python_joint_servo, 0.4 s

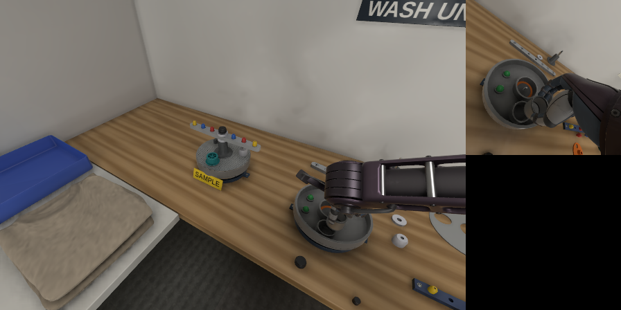R joints 116 13 -125 110 -110 71 -59, 500 -15 124, 0 0 -100, 94 -35 0, 33, tips 13 16 104, 20 61 105, 6 62 105, -8 36 47, -18 35 43. Torso joints 608. Base. Camera 124 44 540, 66 40 -63, 52 -85 0
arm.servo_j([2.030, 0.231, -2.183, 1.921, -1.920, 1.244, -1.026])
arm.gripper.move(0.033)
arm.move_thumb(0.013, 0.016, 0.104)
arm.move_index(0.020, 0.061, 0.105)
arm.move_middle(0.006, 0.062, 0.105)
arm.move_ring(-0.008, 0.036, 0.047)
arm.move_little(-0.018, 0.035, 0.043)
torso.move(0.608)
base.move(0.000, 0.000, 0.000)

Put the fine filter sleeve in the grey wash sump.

arm.servo_j([1.990, 0.192, -2.199, 1.899, -1.952, 1.232, -0.993])
arm.gripper.move(0.018)
arm.move_thumb(0.014, 0.028, 0.102)
arm.move_index(0.019, 0.055, 0.104)
arm.move_middle(0.005, 0.055, 0.103)
arm.move_ring(-0.008, 0.035, 0.047)
torso.move(0.609)
